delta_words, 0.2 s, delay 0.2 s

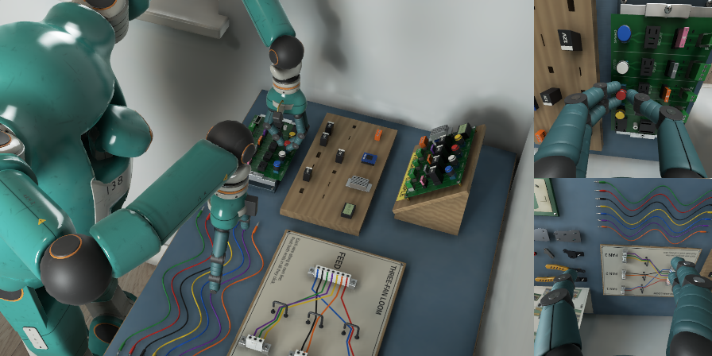R -13 1096 1004, 0 100 0, 24 0 97, 126, tips 0 -75 146, 12 74 147, -12 74 147. L 107 1306 1539, 6 100 -6, -94 7 33, 5, tips 0 12 145, 12 -11 147, -12 -9 146. Base. Camera 1357, 3 68 73, 100 -5 0

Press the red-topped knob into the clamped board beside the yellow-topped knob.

R right 0 L down 2 close 5t500497499i500503499m500502499 B500500500
